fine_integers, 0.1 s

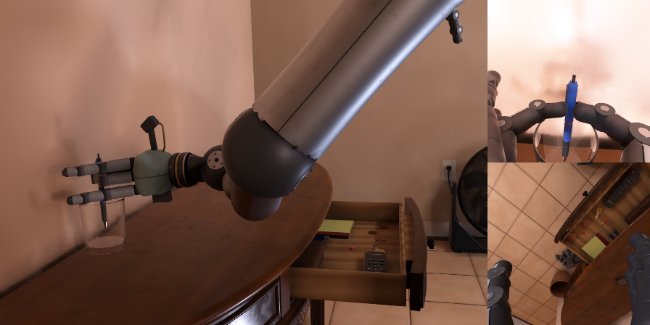R 544 -198 1075, 0 0 -100, 0 100 0, 126, tips 0 -75 145, 23 74 147, 0 74 147, -23 74 147. L 665 505 858, 69 72 -6, 72 -70 0, 4, tips 0 13 129, 23 -80 144, 0 -8 130, -23 -86 142. Camera -256 715 1043, 86 -47 -19, -49 -87 -5
54392,-19760,107505,10,-31395,26,12610,0,-7531,14509,2303,7363,14674,0,7363,14674,-2303,7363,14674,66489,50521,85765,-18109,-7712,-17052,404,0,1324,12856,2303,-8023,14447,0,-850,13039,-2303,-8563,14217

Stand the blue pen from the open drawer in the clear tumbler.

54398,-19763,107505,10,-31405,18,12610,0,-7528,14510,2303,7360,14675,0,7360,14675,-2303,7360,14675,66460,50520,84728,-18154,-7720,-17037,0,0,1005,12681,2303,-7995,14460,0,-150,12639,-2303,-8927,13961
